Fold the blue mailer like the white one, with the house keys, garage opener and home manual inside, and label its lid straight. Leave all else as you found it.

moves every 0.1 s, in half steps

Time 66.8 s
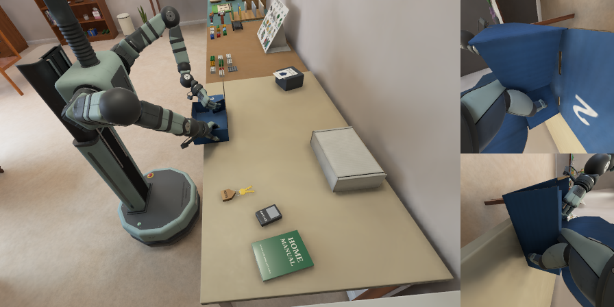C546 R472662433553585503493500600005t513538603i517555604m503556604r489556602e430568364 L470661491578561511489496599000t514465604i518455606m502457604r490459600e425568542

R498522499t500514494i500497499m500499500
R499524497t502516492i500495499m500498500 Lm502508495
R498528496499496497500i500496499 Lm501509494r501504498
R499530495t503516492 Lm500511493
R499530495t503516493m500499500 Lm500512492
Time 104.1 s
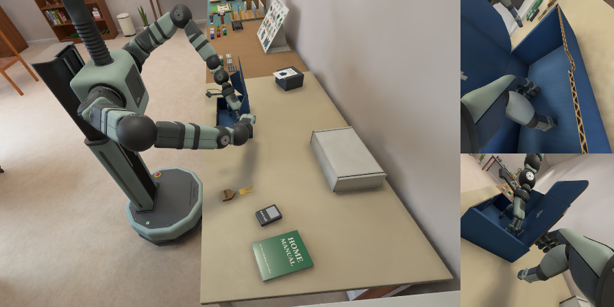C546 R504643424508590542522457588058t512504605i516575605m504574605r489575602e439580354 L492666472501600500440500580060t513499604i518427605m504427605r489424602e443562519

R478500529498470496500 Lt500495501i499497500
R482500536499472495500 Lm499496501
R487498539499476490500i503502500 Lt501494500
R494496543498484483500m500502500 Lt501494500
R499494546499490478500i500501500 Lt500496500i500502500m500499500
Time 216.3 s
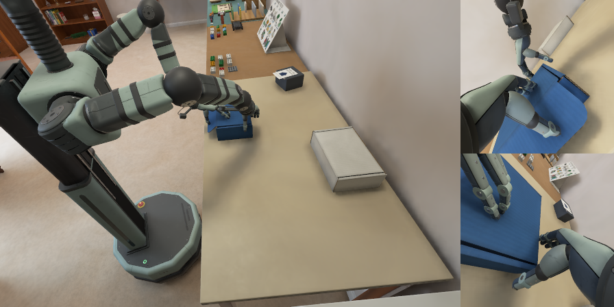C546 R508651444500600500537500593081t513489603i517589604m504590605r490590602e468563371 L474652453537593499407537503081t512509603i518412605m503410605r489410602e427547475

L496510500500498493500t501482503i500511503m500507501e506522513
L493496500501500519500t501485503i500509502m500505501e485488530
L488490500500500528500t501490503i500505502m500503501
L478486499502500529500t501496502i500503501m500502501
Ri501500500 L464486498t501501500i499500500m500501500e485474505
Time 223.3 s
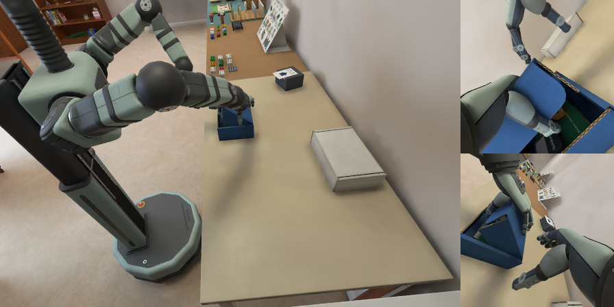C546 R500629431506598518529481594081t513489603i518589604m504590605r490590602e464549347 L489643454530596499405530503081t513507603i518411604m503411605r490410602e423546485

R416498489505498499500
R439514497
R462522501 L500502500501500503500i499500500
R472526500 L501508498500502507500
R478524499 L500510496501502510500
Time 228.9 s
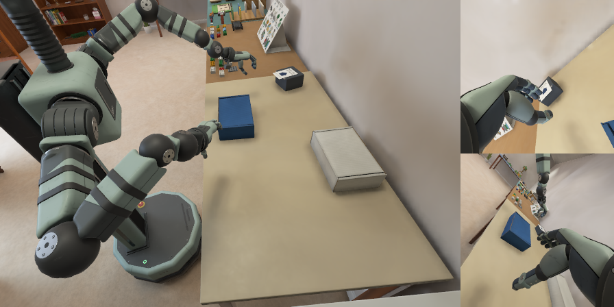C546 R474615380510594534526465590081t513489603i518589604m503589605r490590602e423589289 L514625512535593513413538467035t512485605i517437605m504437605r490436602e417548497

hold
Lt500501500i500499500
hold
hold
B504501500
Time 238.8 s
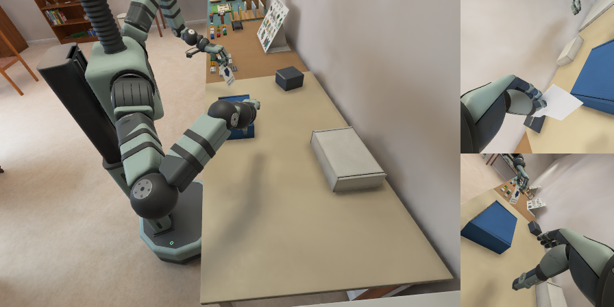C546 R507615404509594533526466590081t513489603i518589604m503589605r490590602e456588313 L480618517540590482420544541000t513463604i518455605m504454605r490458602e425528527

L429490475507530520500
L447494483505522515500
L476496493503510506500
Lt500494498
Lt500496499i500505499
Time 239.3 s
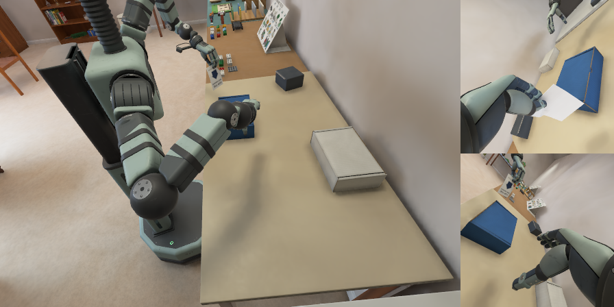C546 R507615404509594533526466590081t513489603i518589604m503589605r490590602e456588313 L469617513528594480424534555000t513463604i518455605m504454605r490458602e423522522

hold
Lt500495498
Lm500502499 B499500500
B492497500
B480493500
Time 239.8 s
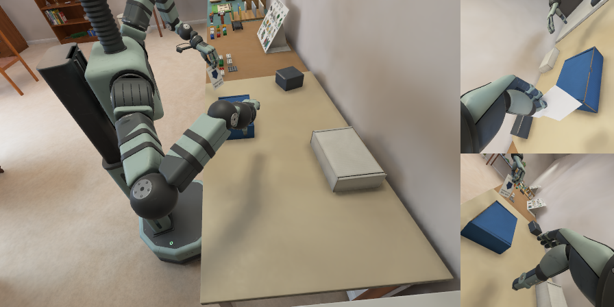C546 R506616403509594533526466590081t513489603i518589604m503589605r490590602e455589312 L469617513528594480424534555000t513465604i518456605m504455605r490458602e422522521

B467489500
B457486500
R491496492 B449483500
B444481500
B443480500
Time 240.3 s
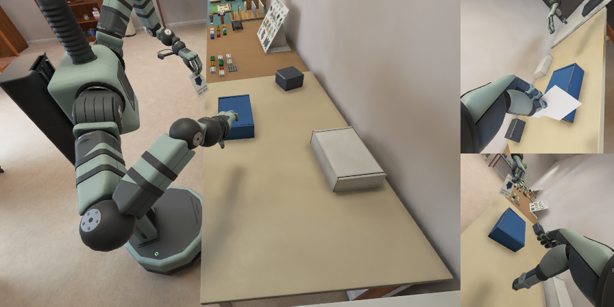C546 R485615387510594533526466590081t513489603i518589604m503589605r490590602e435589297 L448616496528594480424534555000t513465604i518456605m504455605r490458602e402522505

B445481500
B450483501
B458486501
B468490500
B480494500
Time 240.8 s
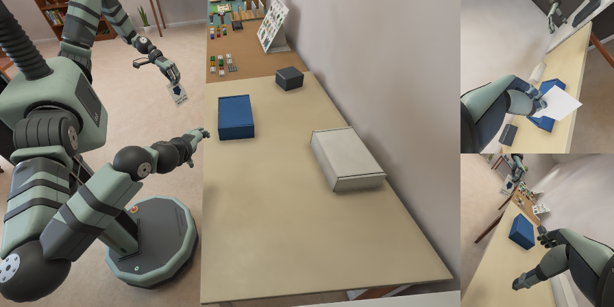C546 R464615370510594533526466590081t513489603i518589604m503589605r490590602e414588280 L426616479528594480424534555000t513465604i518456605m504455605r490458602e381522489

hold
hold
hold
hold
hold
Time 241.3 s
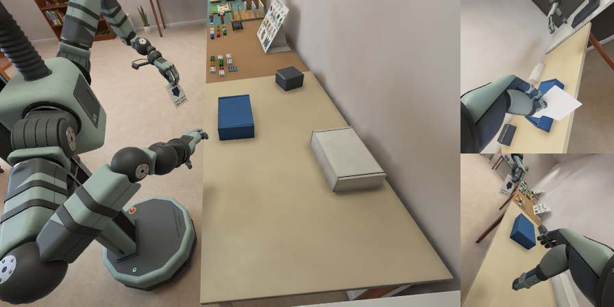C546 R464616370509594533526466591081t513489603i518589604m503589605r490590602e412588279 L426617480528594480424534555000t513465604i518456605m504455605r490458602e380522488

hold
hold
hold
R501500505t500502501i500501500m500499500r500499500 L503500502
R510506527496500500500t500509502i500498501m500495501r500496500 L521502496497492494500
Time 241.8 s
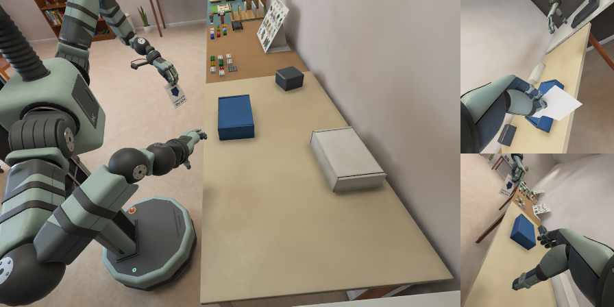C546 R463616370509594533526466590081t513489603i518590604m503589605r490590602e413588279 L426617479528594480424534555000t513465604i518456605m504455605r490458602e380522488

R520512546490500501500t500511501i500494501m500492500r500493500e550354517 L540506491494486487500
R524516558489502503500t500510500i500491501m500490500r500490500 L552508491491482483500
R527522578489500503500t499509500i500490501m500489500r500490500 L565508491490480481500
R533524586487500502500t499509500i500490500m500489500r500489500 L573510489490478478500
R533526591486498504500t500511500i500490500m500489500r500489500 L575510486488476477500
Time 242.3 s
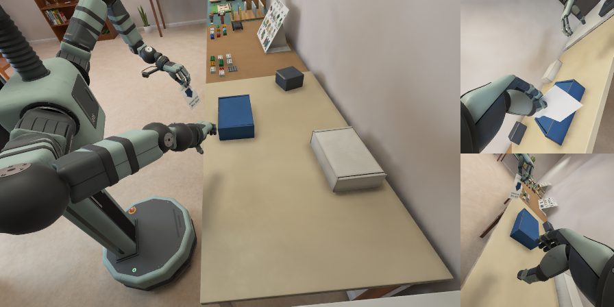C546 R470621387507597522527477594059t512504605i518577606m503575605r490576602e432552296 L443619476546587479422550539000t513465604i518456605m504455605r490458602e385531494

R533526591486498504500t500511500i500489500m500489500r500489500 L576510484488474477500t501492497i499505497m500503498
R532524588486500504500t500504500i500490500m500495500r500495500 L575508483491474476500t501491497i499506497
R533524586486500504500t500503500i500495500m500495500r500495500 L575508483493476475500e531568523
R533524586486500504500t500499500i500500499m500499500 L575508483494476474500e532576521
R533524586486500504500t501508499i500496499m500497499 L576510484494474474500e543580506
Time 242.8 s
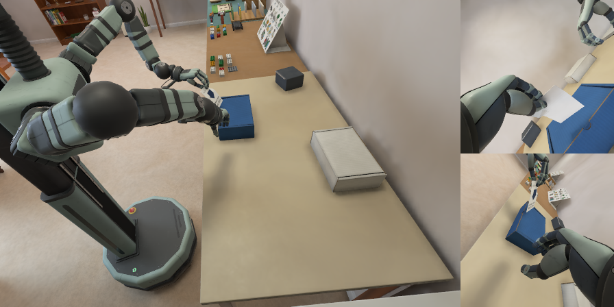C546 R480629411502600508527492596040t513513605i518566605m503564605r490565602e449545328 L465622472568572486430569516000t513464604i517456605m504455604r490458602e394548500

R533526586487500502500t500501500i500498500m500499500 L577510482496476475500e546584497
R529522577487500502500t500503500m500498500 L578510481498476476500e541588494
R515512546t500498500m500500501 L577510482496476475500e543590481
Rt500499500 L567508484497478477500e543580465
Rm500501500 L537502484499486486500
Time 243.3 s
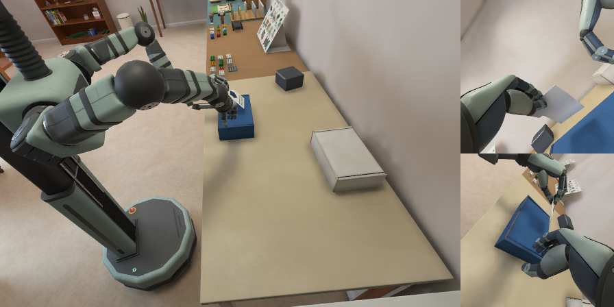C546 R486634427500600499526501596036t513515604i518564605m503563606r490565602e453548349 L487625469584555501445584499000t513464604i517456605m504455604r490458602e405571496

R499496495 L508498491
Lt501493498
Lt500495498i500504498
hold
Lm500502499
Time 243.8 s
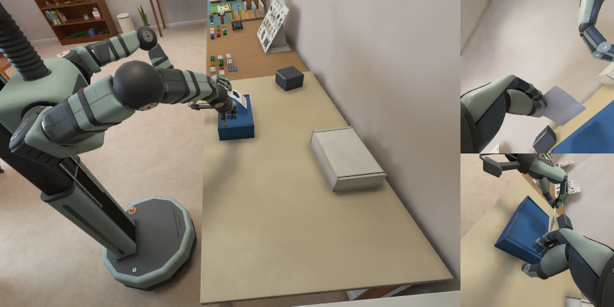C546 R486634427500600500527500596036t513515604i518564605m503564605r490565602e453548349 L488625468585553503447585498000t513464604i518455604m504455604r490458602e407573495

R499498497 L498498496
R499498497 L499498495
hold
hold
L497502501
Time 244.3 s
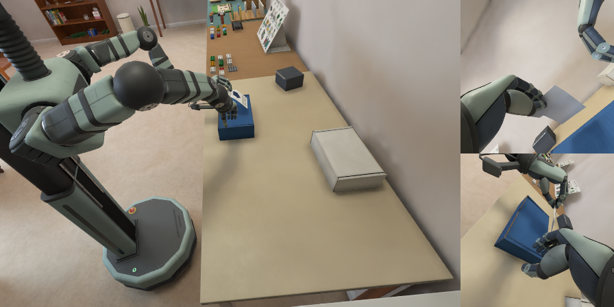C546 R486634427500600500527500596036t513515604i518564605m503564605r490565602e453548349 L489625468585553503447585498000t513464604i518456604m503455604r490458602e407573494

L495510501496498500500
L495518501493496500500
L496522502493494500500
L495522504493494500500e499534506
L495512501496496500500
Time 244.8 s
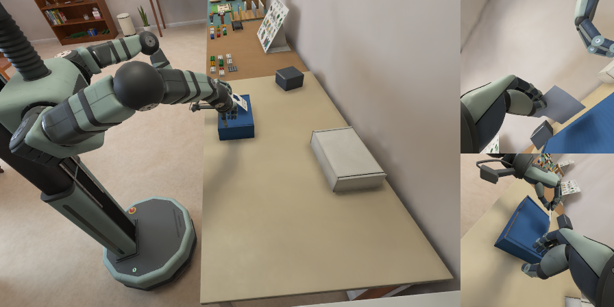C546 R486634427500600500527500596036t513515604i518564605m503564605r490565602e453548349 L488630469584554503447584491000t513464604i518456604m503455604r490458602e407578495

L496504500498498499500
L494512499e494526506
L491524499e491540508
L486530501e489544507
R499500506 L480528498e486542508
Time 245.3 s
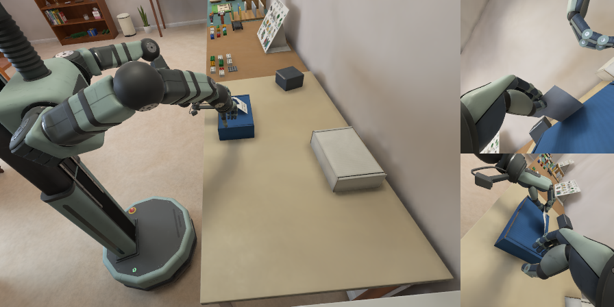C546 R486634427500600500527500596036t513515604i518564605m503564605r490565602e453548349 L486635469585553504447584490000t513464604i518456604m503455604r490458602e405586496

R507506536 L478526499e483542509
R513514570 L479528500e482542508
R516518588 L481530501e480544507
R517516591 L484530500e478542506
R516516588 L485528498e479540504
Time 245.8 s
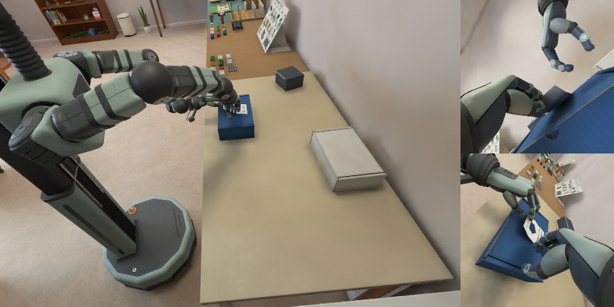C546 R490637445500600499526501596036t513515604i518564605m503564605r490565602e453556366 L481643469584553504447584490000t513464604i518456604m503455604r490458602e399597499

R515516585 L485526498e483536502
R516518581 L490516497e488524500
R513520573 Le496508500
R508522546
R502524517
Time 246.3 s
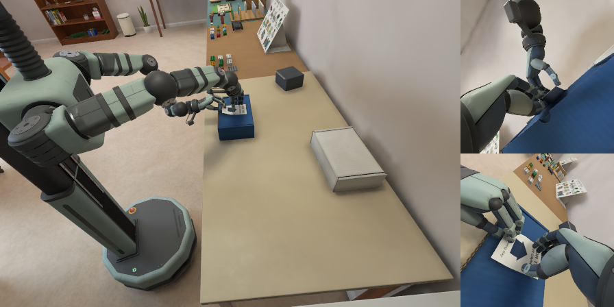C546 R494644466499600499526501596036t513515604i518564605m503564605r490565602e446573388 L480647469585553503447584490000t513465604i518456604m503455604r490458602e396602499

R501524498 L498498496
R499524495
R499514495
hold
Lt501491497
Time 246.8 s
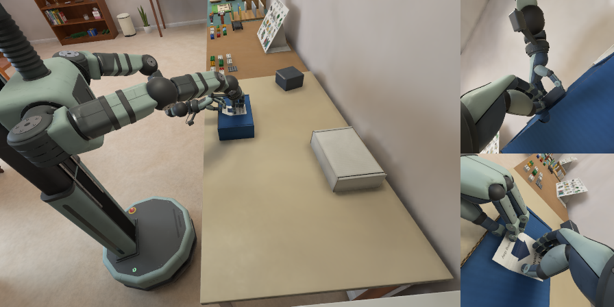C546 R495647466500600500527500596037t513515604i518564605m504564605r490565602e445577390 L480647468585553504447584490000t513466604i518456604m503455604r490456602e396602499

Rt499501500 Lt501489496i499504499r500502499
Lt501492497i499503499r500502499
Lt500497500i500501500m500501500r500501500
Lt500501500i501500500m500499500r501500500
Lt500501500i501499500r500499500
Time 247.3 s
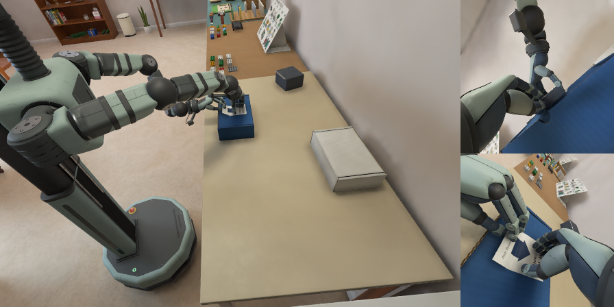C546 R495647466500600500527500596037t513514604i518564605m504563605r490565602e445577390 L480647468585553503447584490000t513466605i518456604m503455604r490456602e396602499

Rt498501500 Lt500501500i500499500m500498500r500499500
Lt500501500i500498500r500498500
Rm499501501 Lt500503499i500496500m500497500r500497500
Lt500509499i500492500m500493500r500493500
Lt500513499i500488501m500489501r500488500
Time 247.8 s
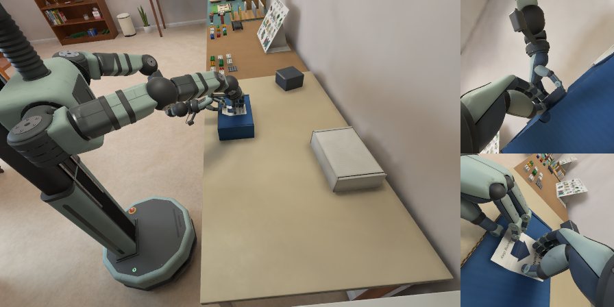C546 R494647466500600500527500596036t512514604i518564605m503563605r490565602e445577390 L480647469585553504447584490007t513471604i518452604m503451604r490452602e396602499

Rt499502500 Lt500516499i500487501m500488501
Lt500515499i500492501m500492501r500491500
Lt500515499
R499506495m500502501 Lt500514500i500499500m500499500r499497500
Lt500514501
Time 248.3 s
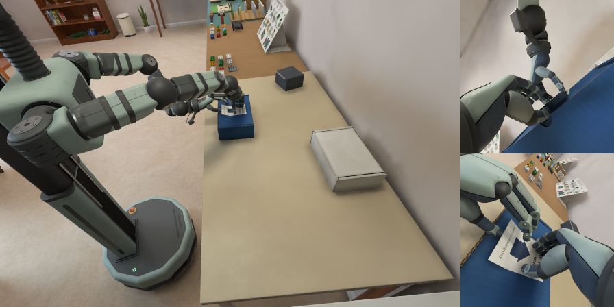C546 R494647466500600500526500596036t512515604i518564605m503563605r490565602e445577390 L480646469585552504448585490027t513479602i518440605m503439605r490440602e397602499

Lt500514501
hold
Lt500514501
hold
Rm500503501 Lt500514502
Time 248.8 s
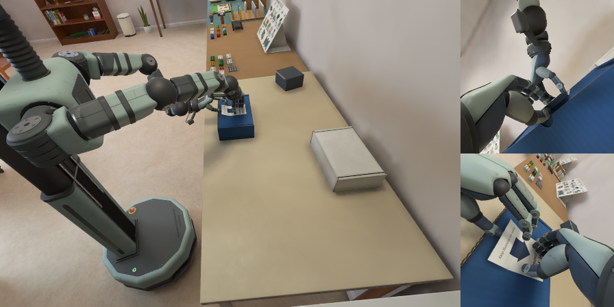C546 R494647466500600500527500596036t512515604i518564605m503563605r490565602e445577390 L480646469585553504448585490029t513481603i518440605m503439605r489439602e397601499

Rm500503502 L495510497
L483506497t499514502e489506507
L473500498502504504500t499515501e474502522
L468490500506514510500e464476539
Rt500501500 L469480505509524517500t498513500e457438554
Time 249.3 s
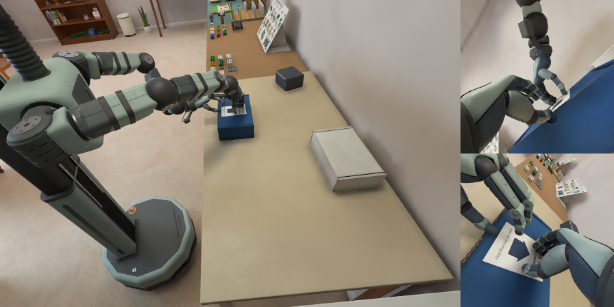C546 R495647466500600500527500596035t512516604i518564605m503563605r490565602e445577390 L475645469583556501445583494034t513486605i518440605m503439605r489439602e392600504

Rm500504501 L470470524509528524500t498509500
R497504494 L475460543508526526500t499495500
R494492494t501500500m500505501 L482460559508528523500t500489500
R487482495 L488462569507530520500t501489500
R465482493t501499500m500501500 L493464577507530520500
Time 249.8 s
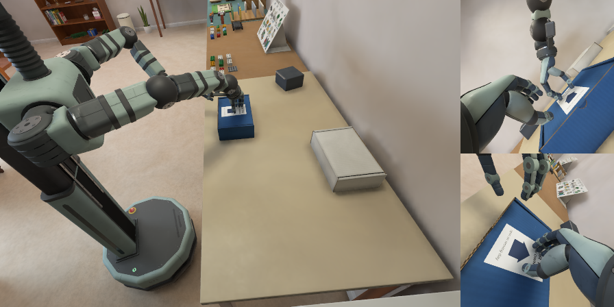C546 R494646466500600500527500596037t512516604i518564605m503567606r490565602e446574389 L470636481568572485430570516034t512486605i518440605m503439605r489439602e375575517

R440490493m500498499 L494466575507532520500t501496500
R440500493m500497499 L495464573506532517500
R455508495 L497466570506530517500
R474516497 L498480543505518512500
R492518498 L500492512
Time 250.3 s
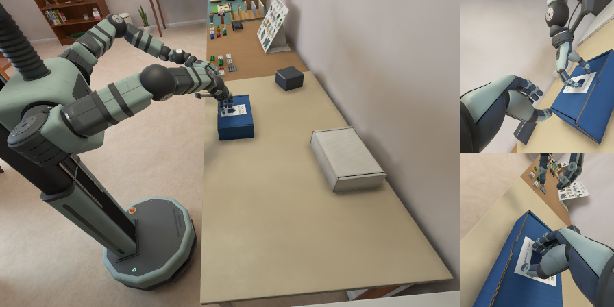C546 R481647465500600500527500596036t513515604i518564605m503564605r490565602e448566384 L468628500551582474427557538030t513482605i518440605m503439605r489439602e370564518

R498512496
L499498495
hold
Rt500499500
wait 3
Rm500501501 L500498496
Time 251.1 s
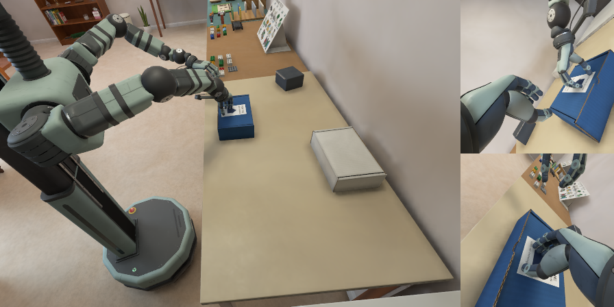C546 R481648466500600500527500596036t513515604i518564605m503563605r490565602e448567384 L468629500551582474427557538030t513482605i518440605m503439605r489439602e370565518

hold
L499498497
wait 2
R493470480502502501500t500499500
R488440461505506499500
R482436436509510496500
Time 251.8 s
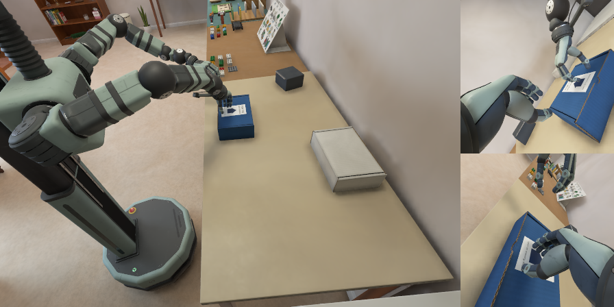C546 R480642462501600502529498596037t513515604i518564605m503564606r490565602e450560378 L469629500551582473427557538030t513482605i518440605m503439605r489439602e370564518

R470454416512510495500m500499500e521448404
R465464408515510495500e517460394
R465468408515512495500e508468398
R466468411514512496500
R466468411514512496500
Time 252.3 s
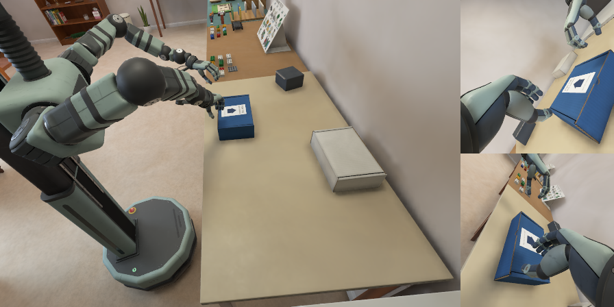C546 R472631439507599515539484591037t513515604i518564605m503564606r490565602e453548350 L468629499551582474427557538030t513482605i518440605m503439605r489439602e370565518

R464468410515512495500
R466470415512510495500
R478482446506506497500
hold
hold
